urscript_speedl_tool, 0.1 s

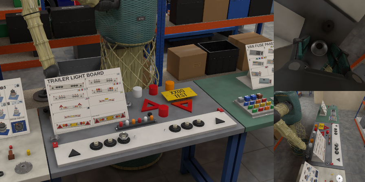R -475 1036 1660, 0 100 -1, -54 1 84, 68. Base. Camera 1058, 0 49 87, 100 -1 0

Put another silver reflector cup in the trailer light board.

speedl(in_tool([0.000, 0.000, 0.000, 0.00, 0.00, 0.00]), a=5)
rq_move(100)
set_base([0.000, 0.000, 0.00])
